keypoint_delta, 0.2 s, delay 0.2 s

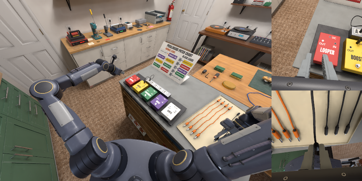R 492 597 129, -50 82 -29, 51 1 -86, 10. L -123 508 637, 45 71 55, 77 0 -64, 22. Base. Camera 687, 0 77 64, 100 0 0

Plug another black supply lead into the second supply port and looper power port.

R525402512569535532561535550 L500500500500500500500500500 B500500500
